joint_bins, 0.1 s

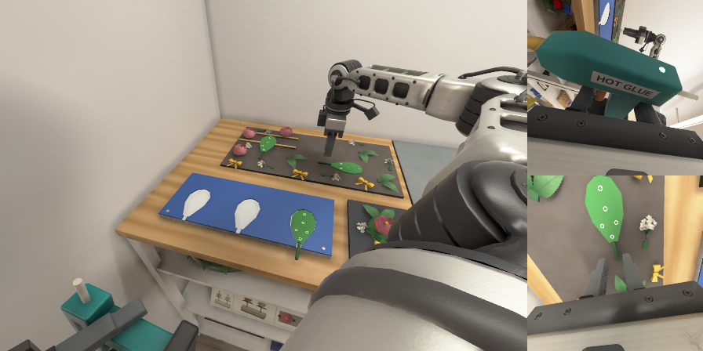R joints 102 91 -105 82 -90 86 142, 345 -588 924, 0 -1 -100, -48 88 -1, 25. L joints -3 21 -19 136 84 -69 -138, 265 -16 979, 0 -98 -17, 0 -17 98, 53. Torso joints 400. Base. Head -46 40. Camera 100 -60 1283, 54 -55 -64, -71 -70 0

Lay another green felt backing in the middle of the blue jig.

123 127 125 127 129 121 128 57 128 128 128 128 128 128 128 117 128 128 128 128 128 128
